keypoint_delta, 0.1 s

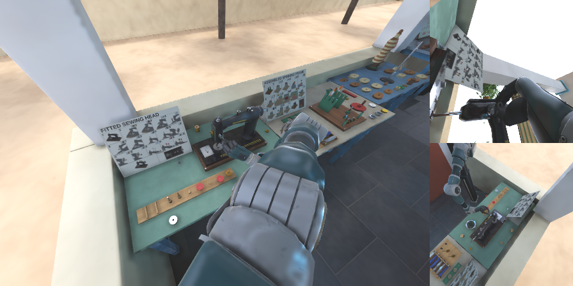R 58 613 512, -48 0 88, -76 -50 -41, 7, tips 15 35 124, 23 57 125, 6 57 125, -10 43 56, -22 42 51. Base. Head -57 50. Camera 797, 0 77 64, 100 0 0

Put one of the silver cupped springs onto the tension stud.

R497500507495497497505504502t501509497i500494498m500496498r500500500l501500500
